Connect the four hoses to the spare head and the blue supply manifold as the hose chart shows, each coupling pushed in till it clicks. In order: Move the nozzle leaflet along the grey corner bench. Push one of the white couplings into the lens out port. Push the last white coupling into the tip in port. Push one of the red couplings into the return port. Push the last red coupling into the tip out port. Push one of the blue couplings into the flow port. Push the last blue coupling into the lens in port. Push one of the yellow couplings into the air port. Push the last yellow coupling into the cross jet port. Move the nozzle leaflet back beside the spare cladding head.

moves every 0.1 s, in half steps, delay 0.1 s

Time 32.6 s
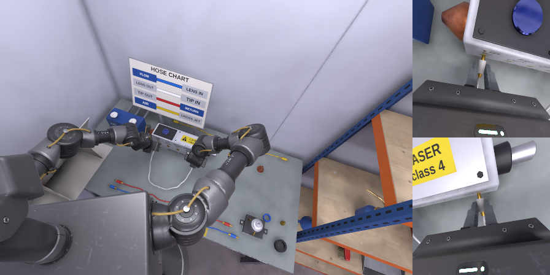C558 R509754373501592539594512468015e560651347 L453754393521589539594492468014e391660340

R508500527 L510500526
R509500529 L511500528
R510500532 L512498532
R512500536 L513500534
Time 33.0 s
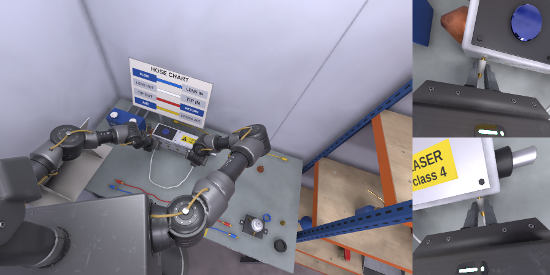C558 R510754375501593537594512469015e560651347 L453754394521590538594492468014e394661339

Le505510496
hold
R505500519 L506500517
R503500507 L503500507
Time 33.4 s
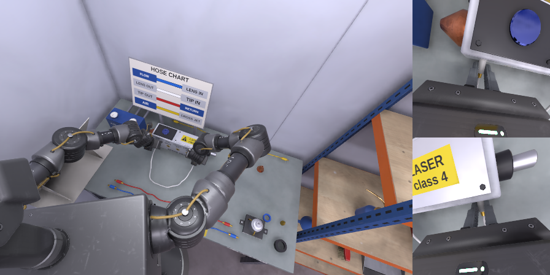C558 R510754376501593537594512469015e561651347 L453754395520590538594492468014e395662339

R500500500 L501500497
R498500494 L499500492
R497500493 L498500490
hold
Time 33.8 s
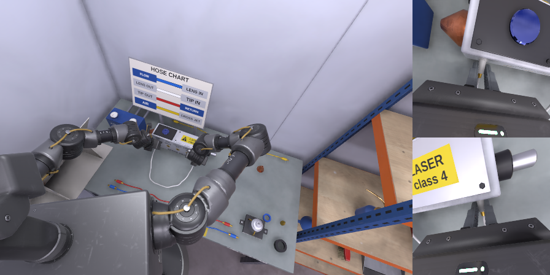C558 R510754376501592539594512468015e561651347 L453754395521589540594492468014e391662340

hold
R499498496500500500500 L499498496500500500500
hold
hold
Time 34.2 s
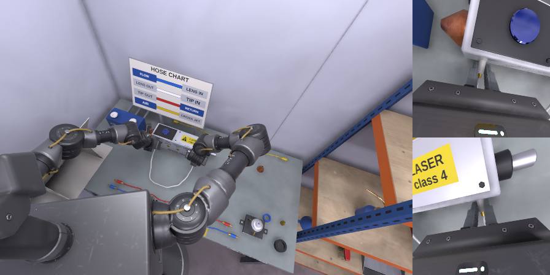C558 R510754376502592540594512468015e561651347 L453754395521589540594492468014e391662340

hold
R499498498 L499498498
hold
hold
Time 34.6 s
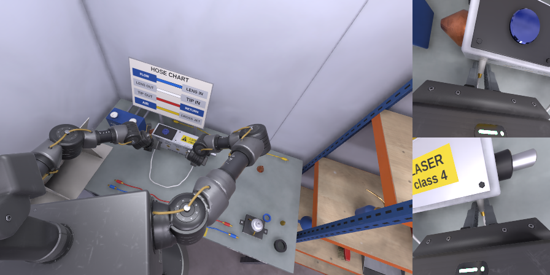C558 R510754376502592539594512468015e561651347 L453754395521589540594492468014e391662340

hold
R499498498500500500515 L499498498500500500516
hold
hold
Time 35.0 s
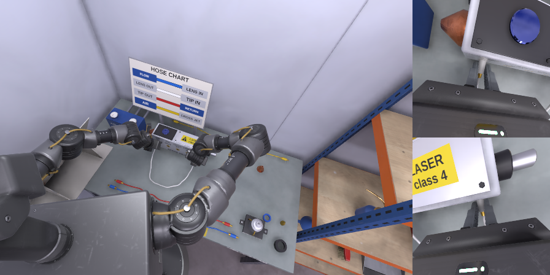C558 R510754376502592539594512468015e561651346 L453754395521589540594492468014e391662340

hold
hold
R500486494 L496486495
R501464485 L492464486
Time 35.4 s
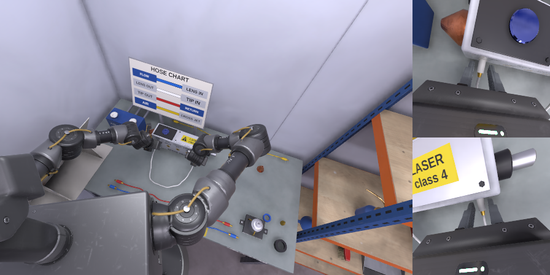C558 R510754376501592539594512468030e561651346 L453754395521589540594492468030e391662340

R503454469499510498500 L486450480498494501500
R509462456497524497500 L480454476498484501500
R515482449499536496500 L475468473498478501500
R522502446499540496500 L469482469498476501500
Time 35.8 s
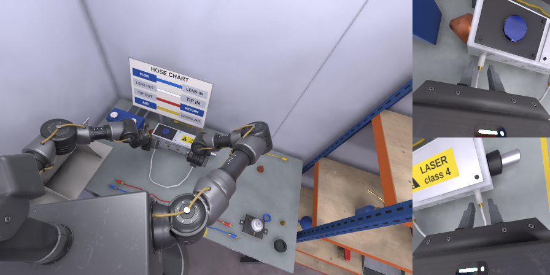C558 R511747370505592538592511461030e561647347 L451746391519589541596492473030e386656342

R525516443499542496500e452514531 L467492465497474503500
R526520441497542497500e448514531 L467498464497472503500
R526520439496542495500e448520531 L468504461497472503500
R528520438496540495500e453526522 L465506460499472503500
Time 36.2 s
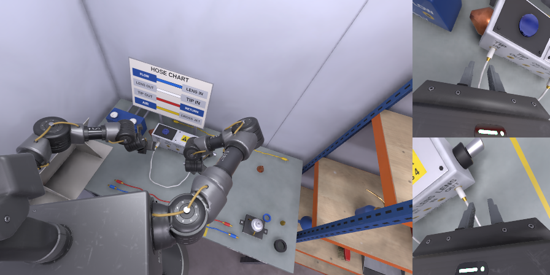C558 R515749359516592535578510438030e553649353 L445744385511590542599493490030e382656343

R528520438497540497500e459526516 L467508459498472501500
R528518438497542497503e460520518 L467510459498472501500
R528516438497542497500e461518515 L467510459497472503500
R528516438497542497500e469520510 L469508458497470503500e510506498
